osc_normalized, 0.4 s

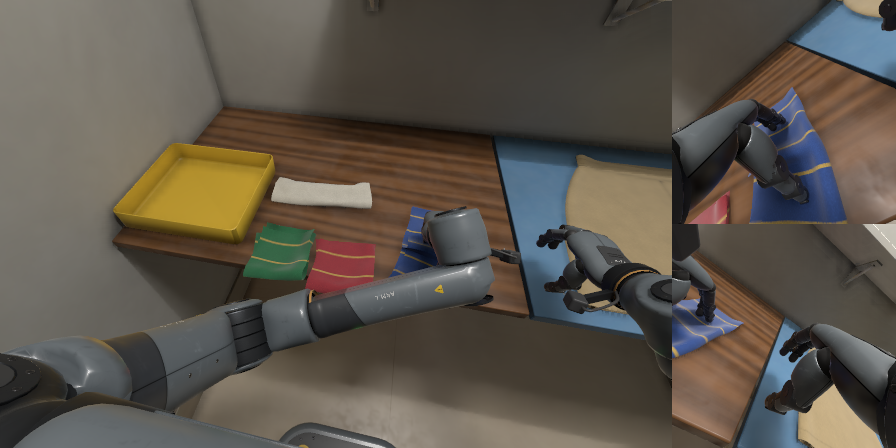R 493 -313 72, 32 5 -95, 95 0 32, 65, tips 16 6 124, 27 87 125, 6 88 125, -13 41 67. L 526 -127 15, 3 -3 -100, -100 0 -3, 96, tips 17 12 122, 29 -104 124, 6 -105 125, -13 -40 67. Base. Head 11 50. Camera 124 15 546, 62 13 -77, 20 -98 0

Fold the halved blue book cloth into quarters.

[0.000, 0.000, 0.000, 0.000, 0.000, 0.000, -0.36, 0.000, 0.000, 0.000, 0.000, 0.000, 0.000, 0.000, 0.000, 0.000, 0.000, 0.000, 0.000, -0.005, 0.003, 0.005, 0.001, 0.001, 0.011, -1.00, 0.005, 0.006, -0.002, 0.000, 0.000, 0.000, 0.000, -0.007, 0.002, 0.000, 0.000, 0.000, 0.000, 0.000, 0.000, 0.000, 0.000]
